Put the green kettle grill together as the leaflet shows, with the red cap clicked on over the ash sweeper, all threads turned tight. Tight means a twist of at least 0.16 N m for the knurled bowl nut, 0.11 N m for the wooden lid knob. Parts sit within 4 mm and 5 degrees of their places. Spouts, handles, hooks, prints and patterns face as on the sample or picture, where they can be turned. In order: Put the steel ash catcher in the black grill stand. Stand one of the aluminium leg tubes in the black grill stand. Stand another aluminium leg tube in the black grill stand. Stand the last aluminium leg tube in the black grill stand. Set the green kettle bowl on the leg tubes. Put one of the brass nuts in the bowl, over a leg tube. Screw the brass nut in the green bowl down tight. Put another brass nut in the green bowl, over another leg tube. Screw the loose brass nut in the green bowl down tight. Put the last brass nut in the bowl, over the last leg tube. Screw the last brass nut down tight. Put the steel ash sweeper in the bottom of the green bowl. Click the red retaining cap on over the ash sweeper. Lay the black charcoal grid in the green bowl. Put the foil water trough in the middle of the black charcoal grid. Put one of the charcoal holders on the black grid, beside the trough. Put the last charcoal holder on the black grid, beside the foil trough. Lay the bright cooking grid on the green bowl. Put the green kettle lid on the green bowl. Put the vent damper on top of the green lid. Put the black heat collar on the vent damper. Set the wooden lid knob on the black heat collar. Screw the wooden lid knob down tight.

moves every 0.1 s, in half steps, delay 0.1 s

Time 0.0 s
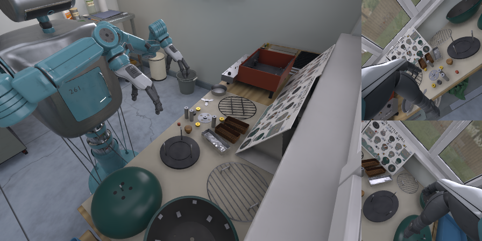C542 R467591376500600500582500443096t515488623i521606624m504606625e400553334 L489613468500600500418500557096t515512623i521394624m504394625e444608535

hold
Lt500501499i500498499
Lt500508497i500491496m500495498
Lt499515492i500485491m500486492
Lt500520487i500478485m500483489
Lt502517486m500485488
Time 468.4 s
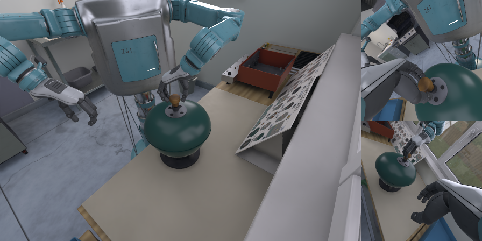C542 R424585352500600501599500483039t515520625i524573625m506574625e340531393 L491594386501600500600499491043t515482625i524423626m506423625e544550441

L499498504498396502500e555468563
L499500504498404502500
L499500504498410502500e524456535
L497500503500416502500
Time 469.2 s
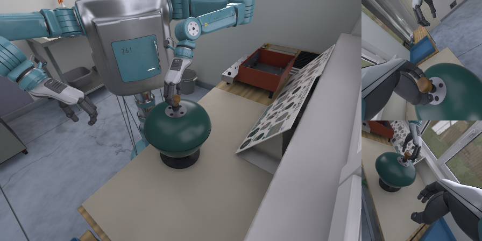C542 R424584352500600501599500483039t515520625i524573625m506574625e340531393 L491594388501600501521499598046t515484625i524423626m506422625e556544454

L497498495498388500500i500505500m500505500
L497498495498416500500t500495500i500506500m500505500
L501500496500454500500t500496500i500501500m500505500
L502500500500488500500t500496499i500502499m500502499
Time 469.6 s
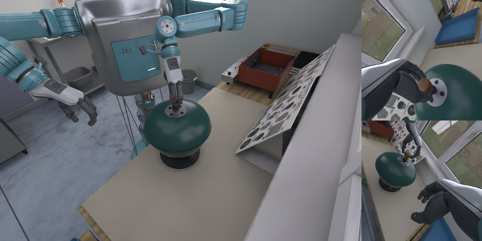C542 R424585352500600501599500483039t515520625i524573625m506574625e340531393 L490593387500600500466500594036t515478625i524428626m506427625e548544445

L502500502500508500500t501490498i499504499m500504499
L500502502502546500500t501483495i499508498m500506497
L501500504502586500500t501483495i499509498m500508497
L503500503500604500500t500482495i499510498m500509497e551500560
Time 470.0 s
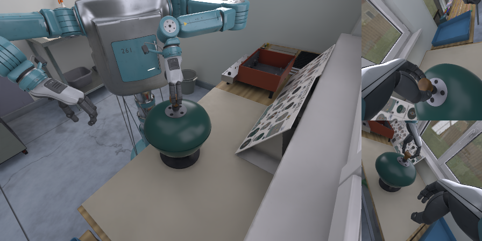C542 R424585352500600501599500483039t515520625i524573625m506574625e340531393 L490594387500600501493499600032t516475624i524429625m506428625e552545449

L505500503500604500500e535488547
L504500501500598500500t500484496
L504500499500592500500
L503500497500590502500
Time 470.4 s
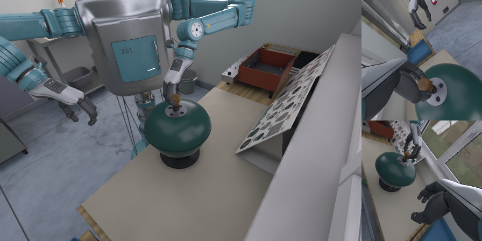C542 R424585352500600501599500483039t515520625i524573625m506574625e340531393 L491594387501600500560499580031t516475624i524429625m507428625e558544456

L503500497500592502500e485514479
L503500495500594500500t500485496i499509498m500508498
L501500496500600500500
L499500496502608500500t500486496
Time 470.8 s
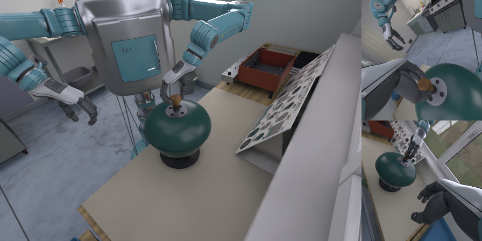C542 R424585352500600501599500483039t515520625i524573625m506574625e340531393 L491594386501600500597500525031t516475624i524429625m507428625e553548450

L497500497502614500500t500486497e423506425
L495500497500616500500t500487497i499508499m499507498
L494500499500596500500
L494500499502554500500
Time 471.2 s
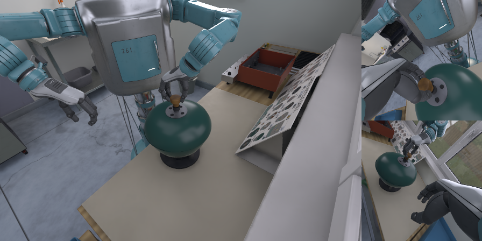C542 R424585352500600501599500483039t515520625i524573625m506574625e341531393 L491594386499600499590500456032t516476624i524430625m506429625e541549438

Li499506499
Lt499488498m500505499
Lt499490498i499505499m500504499
Lt499493498i499503499m501503499
hold
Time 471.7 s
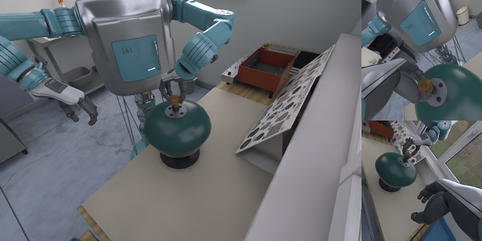C542 R424585352500600501599500483039t515520625i524573625m506574625e340531393 L491594386500600500583500444032t515476624i524430625m506429625e534549434

L498500500500502500500t500496500i500502500m500501500
L500500500500510500500t500499500i500501500m499500500
Lt500500501i500499500m499499500
L500500500500498500500t500501500i500498500m500498500
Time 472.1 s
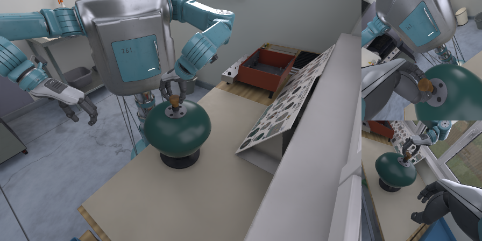C542 R424585352500600501599500483039t515520625i524573625m506574625e340531393 L491594386500600500580500440034t516478624i524429625m506429625e533549433

L502500500500470500500t500501500i500497500m500497500e529498518
L504502499500428500500t500502499i500497500m500497500
L506500501500398500500t500506500i500494500m500495500
L505500503500386500500t500505500i500496500e587494577
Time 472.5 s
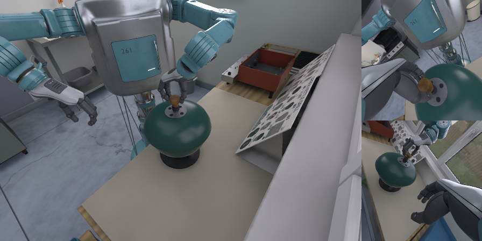C542 R424585352500600501599500483039t515520625i524573625m506574625e340531393 L491594385500600500592499461038t515479625i524426625m506426625e539549437

L501498504500388500500
L498498502498396502500m501499500
L498498502498402502500
L498500502498408502500e524458535
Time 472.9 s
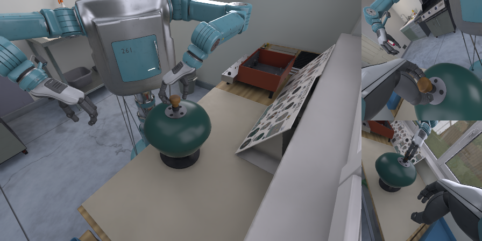C542 R424585352500600501599500483039t515520625i524573625m506574625e340531393 L491594386501600500593499538046t515484625i524423625m506422625e554547451

L497500503500414502500e513468520
L495500503500414502500e503506503
L496500501500404500500e490544484
L500498498498396500500t500496500i500504500m500503500
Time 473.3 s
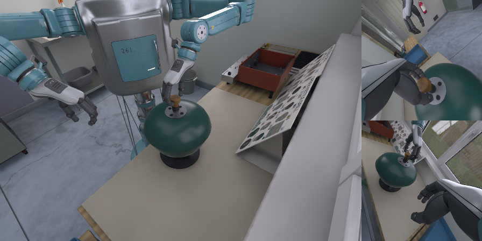C542 R424585352500600501599500483039t515520625i524573625m506574625e340531393 L491594387501600501545499589047t515484624i524423625m507422625e557545455

L499498496498388500500t500494500i500505500m500505500
L499498494498394500500i500505500
L499500494500428500500t500495500i499500500m500505500
L502500498500466500500t500499500i499501500m500501500
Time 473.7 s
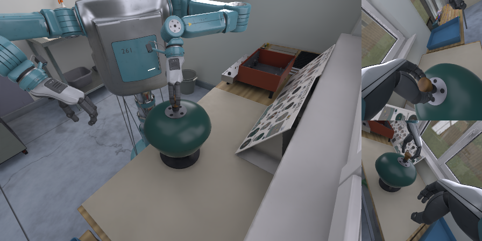C542 R424584352500600501599500483039t515520625i524573625m506574625e340531393 L490594386500600500479500598039t515480625i524426626m507425625e550547447

L502500500500494500500t500494499i499504499m500503499
L500500502500518500500t501487497i499508499m499506498
L500502502502560500500t501484496i499509498m499507498
L501502504502594500500t501485496m500507498
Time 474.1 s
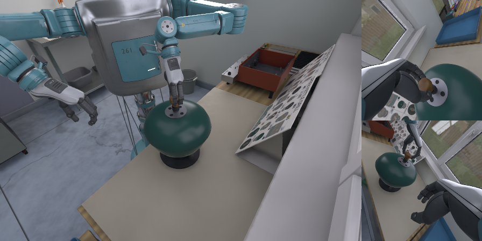C542 R424585352500600501599500483039t515520625i524573625m506574625e340531393 L490594386500600500475500597032t516476624i523428625m506428625e551547447

L503500505500604500500t501484496i499510498m500508498e546498557
L503502503500600500500t501483496i499511498m500509498e530488540
L502500500500596500500
L503500497500594502500m500508498
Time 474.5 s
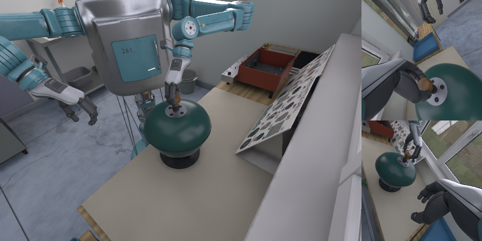C542 R424584352500600501599500483039t515520625i524573625m506574625e340531393 L491594387501600500537499593031t516475624i523428625m506429625e557547455

L503502497500594502500t500485496i499509498m500507498
L503502497500598500500t500487496m500506498
L503502497500602498500t499488497i500508498m500505498
L501502496500608500500i500507499
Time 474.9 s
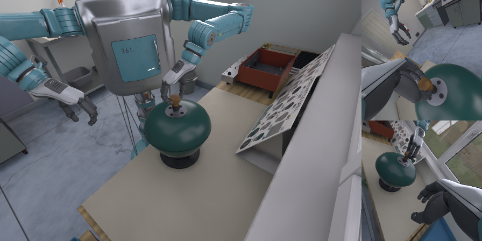C542 R424585352500600501599500483039t515520625i524573625m506574625e340531393 L491594386500600500592500540031t516476624i523429625m506429625e553551450

L501500496500612500500
L497500497500616500500t499487497i499508499m500506499e415490423
L496502499500614498500t500489498i499507499m500505499
L496500499500582498500t500496499i500502499m500502499e426480447
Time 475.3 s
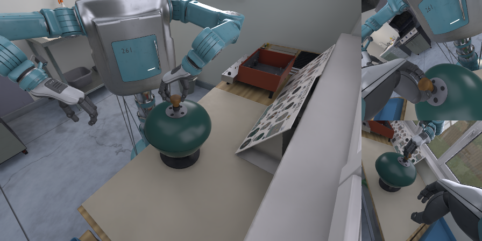C542 R424585352500600501599500483039t515520625i524573625m506574625e341531393 L491594386499600500593501462032t516476624i524429625m506429625e537551436

L496500501500542498500t501500500i500499500m500499500
L498500502500510498500t500501500i500498500m500498500
L500500502502488498500t500501500i500497500m500497500
L502502500502450498500t500501500i500497500m500497500
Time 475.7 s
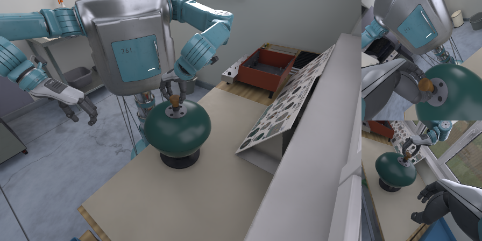C542 R424585352500600501599500483039t515520625i524573625m506574625e340531393 L491594386499600500580501439035t516479624i524428625m507428625e533550433

L504502499500410498500t500505500i500495500m500495500e578506556
L507500503500388498500t499506500
L505498505500384500500t499505500
L501500504498390502500t499502500e567484569
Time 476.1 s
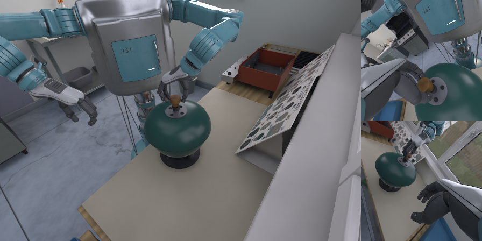C542 R424584352500600501599500483039t515520625i524573625m506574625e340531393 L492594386501600500600499498045t516483624i524423625m507423625e549550446

L497500503498396502500
L497498503498402502500
L498498502498406502500
L498500502500408502500i499500500e507494511
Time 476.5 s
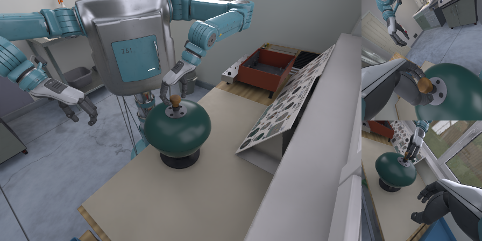C542 R424585352500600501599500483039t515520625i524573625m506574625e340531393 L491594386501600500580499560047t515484624i524423625m507423625e557546454

L496500501500404500500e494534491
L496500499500398500500t500498500i500502500m500501500e479548472
L497500497500390500500t500495500i500505500m500504500
L499498496498388500500t500495500
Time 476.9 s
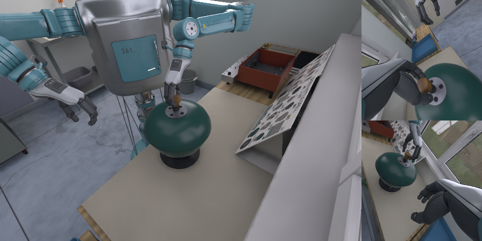C542 R424585352500600501599500483039t515520625i524573625m506574625e340531393 L491594387500600501515499599045t515484624i524423625m507423625e553550451

L499498496498416500500t500495500i500505500m500504500
L501500496500454500500t500496500i500504500m500504500
L502502498502486498500t500496500m500499500
L502502500502508498500m500501500
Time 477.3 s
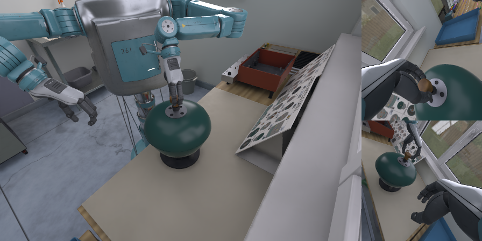C542 R424585352500600501599500483039t515520625i524573625m506574625e340531393 L490594386499600500465500594035t515478624i524429625m507428625e547551444

L500502502502548500500t501490498i499504499m500504499
L501502506502586500500t501483496i499508498m499508498e552496556
L503500505500604500500t501483496
L505500503500606500500t500483496i499511498m500510498e540490550
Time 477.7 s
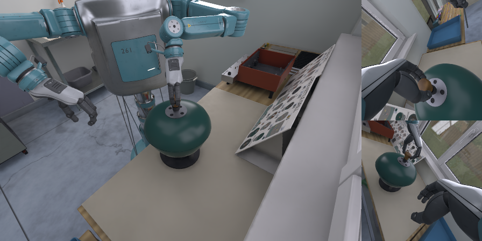C542 R424585352500600501599500483039t515520625i524573625m506574625e340531393 L490594386500600501496499600032t516476624i524429625m506428625e552550449

L504500499500602502500t500485496
L503500497500598502500i499510498m500509498
L503500497498594502500t499487497i499508498m500507498
L505500497498596502500t499489497i499506498m500506498
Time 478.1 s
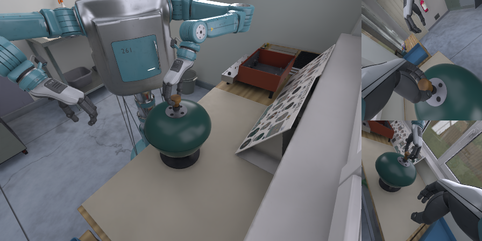C542 R424585352500600501599500483039t515520625i524573625m506574625e340531393 L491594387501600501564499577031t516476624i524431625m506429625e557550455

L503500495500600500500t499491498i499505499m500505499
L503502495500606500500t499492498m500505499
L501500496500612500500t499490498e433502429
L499500494500616500500t498490498
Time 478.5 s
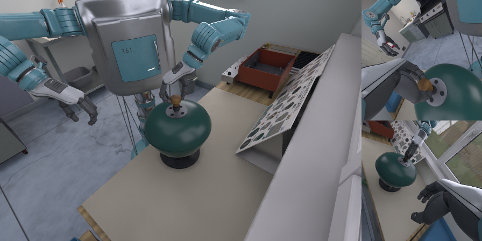C542 R424584352500600501599500483039t515520625i524573625m506574625e340531393 L491594386501600500599499517032t516476624i524430625m506429625e551554448

L497500495500616500500t498491498e407476423
L495500497500584500500
L496500499500540500500
hold
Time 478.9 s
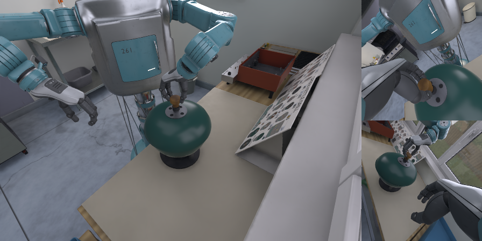C542 R424585352500600501599500483039t515520625i524573625m506574625e341531393 L491594386500600500582500443032t516477624i524431625m506429625e534551433

hold
hold
L498500498500506500500t499494499i500503499m500503499
L500500498500512500500t500499500i500501500m500501500
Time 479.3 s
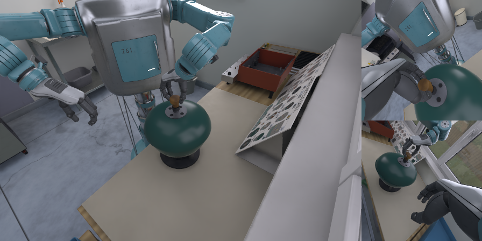C542 R424584352500600501599500483039t515520625i524573625m506574625e340531393 L491594386500600500581500442032t516477624i524431625m506429625e533551433

L500500498500504500500t500501500i500499500m500499500
L500500498500484500500t500501500i500498500m500498500
L502502500500444500500t499502500i500498500m500498500
L506502499500408500500t500502500i500498500m500497500e578510556
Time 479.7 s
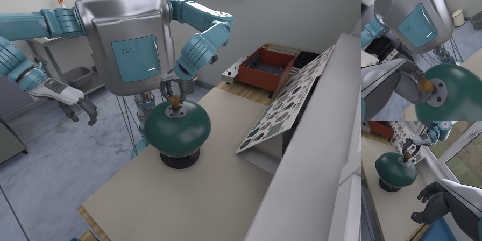C542 R424585352500600501599500483039t515520625i524573625m506574625e340531393 L491594385500600500584500446036t516479624i524429625m506428625e536551435

L507500503500390500500t500506500i499493500m500495500
L503498503500386500500t500504500i499493500e580492574
L500500502500390502500m500497500
L498498502498396502500i500499500m500499500
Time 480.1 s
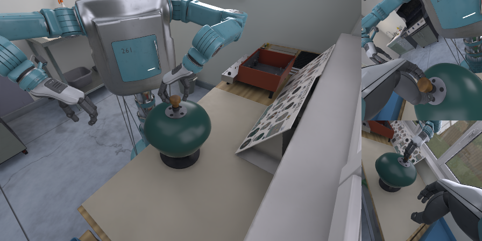C542 R424585352500600501599500483039t515520625i524573625m506574625e340531393 L492594386501600500600499510045t516483624i524423626m506423625e549551446

L498500502498402502500i500501500
L497500505500406502500
L497500503500406502500e509502512
L496500501500402500500e492540492
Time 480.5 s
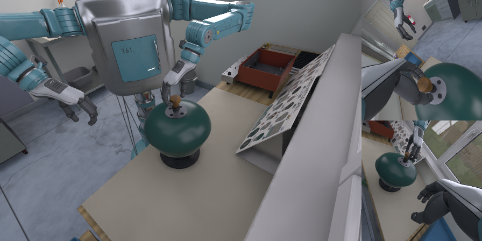C542 R424585352500600501599500483039t515520625i524573625m506574625e340531393 L491594387501600500562499578047t516484624i524422626m506422625e557547456

L498500498500396500500t500497500i500503500m500503500e474544469
L499498496498390500500t500495500i500505500m500505500
L499498494498392500500i500505500m500505500
L499498496500424500500t499496500i500501500m500505500
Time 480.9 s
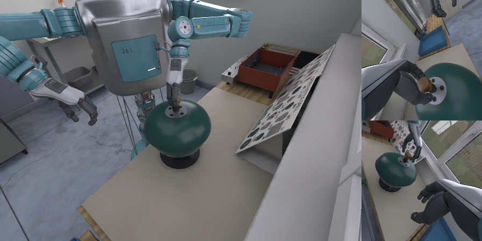C542 R424585352500600501599500483039t515520625i524573625m506574625e340531393 L491594386500600501502500600042t516482624i524424626m506424625e553553451

L502500498500462498500t499496500i500499500m500501500
L502500500500492498500t500499500i500502500m500501500
L502502500500514500500t501493499i500507499m500505499
L500502502502556500500t501487497i499510499m500508498
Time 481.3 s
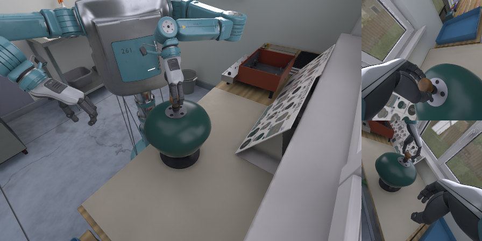C542 R424584352500600501599500483039t515520625i524573625m506574625e340531393 L491594386500600499469501595036t515478624i524427626m506427626e548554445

L501502506502592500500t501484496i499509498m500509497
L503502505500606500500t501483496i499510498m500509497e543494554
L503500503500604500500e535484543
L502500500500600500500t500485497
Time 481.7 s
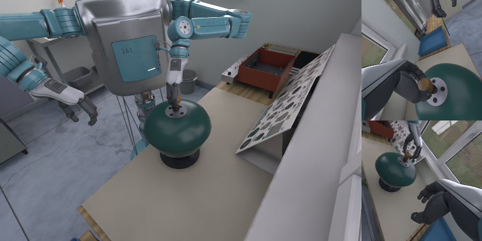C542 R424584352500600501599500483039t515520625i524573625m506574625e340531393 L491594386501600500531500595031t516476624i524429625m507429625e556552455

L503500497500598502500t500487497i499509498m499508498
L503502497500598502500t500488497i499507498m499507498
L503502497500602500500t500489498i499506499m500505499
L503502495500606500500t500491498
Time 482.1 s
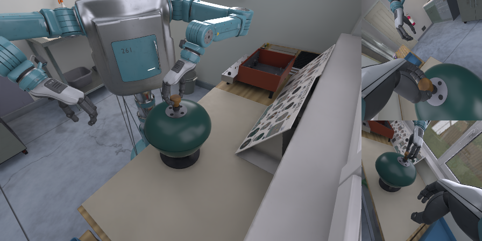C542 R424585352500600501599500483039t515520625i524573625m506574625e340531393 L491594386500600500580500560032t516476624i524429625m506430625e556553454

L501502496500610500500
L501502496500614500500t499491498e425490425
L498502498502618498500t499492498i499506499
L498500498502608498500t499494499i499504499m500503499
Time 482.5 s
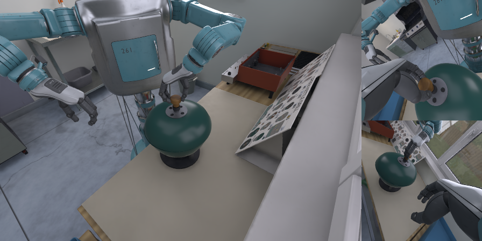C542 R424585352500600501599500483039t515520625i524573625m506574625e340531393 L491594386499600499599501486032t516476624i524429626m507429625e544555442

L496500499502574500500t500498500i500501500m500501500e433482456
L498500500500536498500t500501500i500499500m500499500
L500500502500506498500t500501500i500498500m500498500
L500500502500482498500t500501500i500498500m500498500
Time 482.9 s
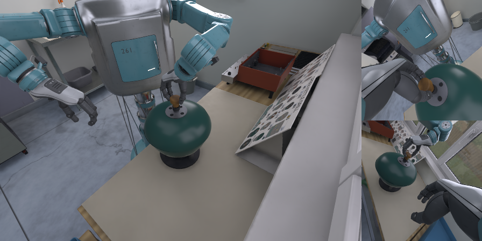C542 R424585352500600501599500483039t515520625i524573625m506574625e340531393 L491594385499600499577500436035t517478624i524428626m507429626e531551432

L502502500502440498500t500502500i500497500m500497500
L504502499500404500500t500506500i500495500m500494500e581512557
L507500503500388500500t499506500
L503498505500384502500t499504500
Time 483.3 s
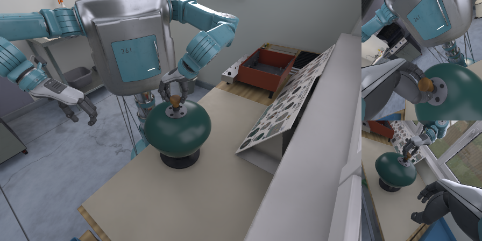C542 R424585352500600501599500483039t515520625i524573625m506574625e340531393 L491594385501600500595499469040t516480624i524425626m507425626e540553438

L499500504500388502500m500499500e570490572
L498500502498392502500
L498498502498398502500
L497498503500404502500e518486525
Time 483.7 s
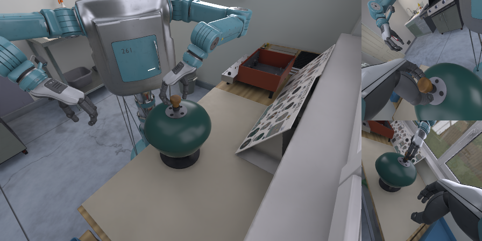C542 R424585352500600501599500483039t515520625i524573625m506574625e340531393 L492594386501600500588499547047t516484624i524422626m507422626e555551453

L497500503500404502500e501518506
L498502500500398500500e489530488
L498500498500390500500t500495500i500505500m500505500
L497498495498386500500m500506500
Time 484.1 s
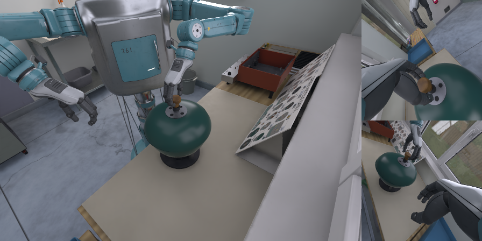C542 R424585352500600501599500483039t515520625i524573625m506574625e340531393 L491594387501600501527499596047t515484624i524422626m507422626e555553453

L497498495498398500500t500495500i500506500m500506500
L499500496498434500500t500495500i500505500m500501500
L502500498500472498500
L502500500502498498500t500498499m500503499
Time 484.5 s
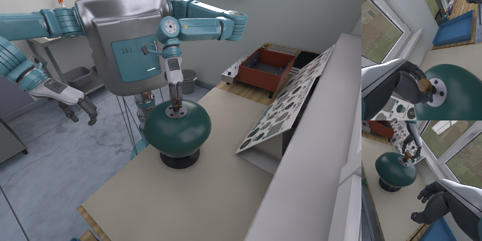C542 R424585352500600501599500483039t515520625i524573625m506574625e340531393 L490594386499600499468500595036t516478625i524429626m507426626e547554444

L502500502502526500500t500493498i499504499m499506498
L503502503502568500500
L503502505500598500500t500493499i499505499e550496558
L503500505500606500500t500491499i499506499m500505499
